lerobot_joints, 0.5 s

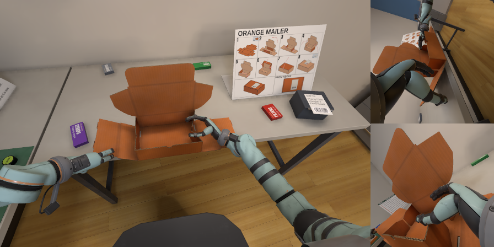R joints 11 21 -16 87 130 -42 -3, 466 -88 75, 0 100 -4, 100 0 9, 55, tips 19 6 105, 18 74 106, 7 74 105. L joints 42 86 -73 137 18 -32 34, 371 219 87, 50 8 -86, -32 94 -9, 62, tips 13 -2 105, 18 -76 105, 4 -77 105. Torso joints 287. Base. Head -8 49. Camera 107 -10 587, 59 -10 -80, -15 -99 1
{"right_j1.pos": 10.5, "right_j2.pos": 21.3, "right_j3.pos": -16.4, "right_j4.pos": 86.9, "right_j5.pos": 130.2, "right_j6.pos": -42.2, "right_j7.pos": -2.5, "right_grip.pos": 68, "right_thumb_x.pos": 19.1, "right_thumb_y.pos": 6.5, "right_thumb_z.pos": 104.9, "right_index_x.pos": 17.9, "right_index_y.pos": 73.7, "right_index_z.pos": 105.7, "right_middle_x.pos": 7.3, "right_middle_y.pos": 73.9, "right_middle_z.pos": 105.5, "left_j1.pos": 42.2, "left_j2.pos": 85.6, "left_j3.pos": -73.0, "left_j4.pos": 136.8, "left_j5.pos": 18.4, "left_j6.pos": -32.0, "left_j7.pos": 33.5, "left_grip.pos": 77, "left_thumb_x.pos": 12.6, "left_thumb_y.pos": -1.8, "left_thumb_z.pos": 104.6, "left_index_x.pos": 17.6, "left_index_y.pos": -76.1, "left_index_z.pos": 105.4, "left_middle_x.pos": 3.6, "left_middle_y.pos": -77.2, "left_middle_z.pos": 105.0, "t1.pos": 286.9, "forward.pos": 0.0, "left.pos": 0.0, "turn_left.pos": 0.0, "pan.pos": -8.5, "tilt.pos": 48.5}

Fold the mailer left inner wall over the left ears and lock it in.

{"right_j1.pos": 10.7, "right_j2.pos": 20.5, "right_j3.pos": -16.1, "right_j4.pos": 85.0, "right_j5.pos": 131.4, "right_j6.pos": -43.4, "right_j7.pos": -2.9, "right_grip.pos": 73, "right_thumb_x.pos": 12.9, "right_thumb_y.pos": 4.3, "right_thumb_z.pos": 104.8, "right_index_x.pos": 17.9, "right_index_y.pos": 74.6, "right_index_z.pos": 105.7, "right_middle_x.pos": 3.3, "right_middle_y.pos": 75.4, "right_middle_z.pos": 105.4, "left_j1.pos": 20.9, "left_j2.pos": 87.4, "left_j3.pos": -61.8, "left_j4.pos": 133.0, "left_j5.pos": -14.9, "left_j6.pos": -22.4, "left_j7.pos": 37.9, "left_grip.pos": 77, "left_thumb_x.pos": 12.8, "left_thumb_y.pos": -1.9, "left_thumb_z.pos": 104.2, "left_index_x.pos": 16.9, "left_index_y.pos": -76.6, "left_index_z.pos": 105.4, "left_middle_x.pos": 3.6, "left_middle_y.pos": -77.1, "left_middle_z.pos": 105.2, "t1.pos": 286.4, "forward.pos": 0.0, "left.pos": 0.0, "turn_left.pos": 0.0, "pan.pos": -8.5, "tilt.pos": 48.5}
